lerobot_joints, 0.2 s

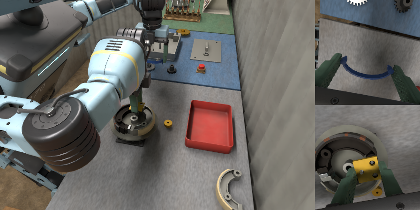R joints 132 15 -86 106 98 -94 -89, 436 -6 85, 1 -1 -100, 0 100 -1, 38. L joints 141 51 -88 120 -74 98 -20, 436 215 131, 0 0 -100, 100 -1 0, 86. Torso joints 290. Base. Camera 607 -519 548, -15 74 -66, 98 21 1
{"right_j1.pos": 132.0, "right_j2.pos": 15.2, "right_j3.pos": -86.4, "right_j4.pos": 105.8, "right_j5.pos": 97.8, "right_j6.pos": -94.1, "right_j7.pos": -88.9, "right_grip.pos": 35, "left_j1.pos": 140.5, "left_j2.pos": 50.8, "left_j3.pos": -87.9, "left_j4.pos": 119.9, "left_j5.pos": -73.7, "left_j6.pos": 97.6, "left_j7.pos": -19.9, "left_grip.pos": 78, "t1.pos": 290.2, "forward.pos": 0.0, "left.pos": 0.0, "turn_left.pos": 0.0}

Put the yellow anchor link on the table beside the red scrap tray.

{"right_j1.pos": 133.2, "right_j2.pos": 15.4, "right_j3.pos": -85.4, "right_j4.pos": 105.0, "right_j5.pos": 99.5, "right_j6.pos": -95.1, "right_j7.pos": -89.6, "right_grip.pos": 30, "left_j1.pos": 140.0, "left_j2.pos": 50.8, "left_j3.pos": -88.2, "left_j4.pos": 120.1, "left_j5.pos": -74.2, "left_j6.pos": 97.2, "left_j7.pos": -19.9, "left_grip.pos": 73, "t1.pos": 294.5, "forward.pos": 0.0, "left.pos": 0.0, "turn_left.pos": 0.0}
